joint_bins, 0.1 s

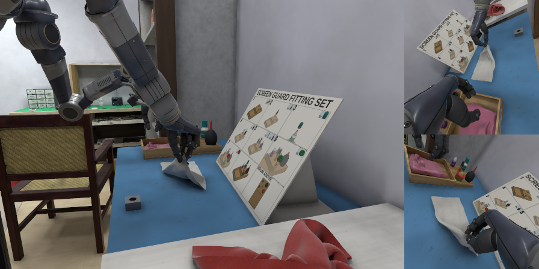R joints 38 97 -134 97 44 -13 62, 496 -139 78, 1 0 -100, 79 62 1, 0, tips 15 44 122, 24 53 125, 5 53 123, -10 43 56, -22 42 51. L joints 60 29 -70 108 46 -81 -24, 445 143 116, 0 0 -100, -68 74 0, 32, tips 15 -23 124, 24 -70 125, 6 -71 125, -10 -40 66, -22 -40 59. Torso joints 626. Base. Camera 363 -831 310, 27 94 -23, 96 -27 0

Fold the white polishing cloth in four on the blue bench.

123 132 121 125 133 139 126 0 128 128 128 128 128 128 128 128 128 128 128 128 128 128 128 128 128 128 128 128 128 128 85 128 128 128 128 128 128 128 128 128 128 128 128 128 128 128 128 128 128 128
